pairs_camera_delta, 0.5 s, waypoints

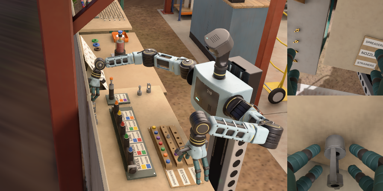R -339 10 2130, -34 91 23, 70 41 -58, 41, tips 19 -29 132, 19 29 131, -19 28 131, -19 -28 131. L 190 283 1340, -4 84 54, -45 -50 74, 112, tips 19 66 131, 19 -66 131, -19 -66 131, -19 66 131. Base. Camera 2076, 5 -84 -54

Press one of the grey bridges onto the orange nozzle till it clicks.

R: position x=+0 y=+0 z=+0 rotation rx=+0.0 ry=+0.1 rz=+0.1 grip=-41 thumb thumb_x=+0 thumb_y=+16 thumb_z=-4 index index_x=+0 index_y=-20 index_z=-6 middle middle_x=+0 middle_y=-19 middle_z=-5 ring ring_x=+0 ring_y=+19 ring_z=-5 | L: position x=+0 y=+0 z=+0 | base forward=+0 left=+0 turn_left=+0.0
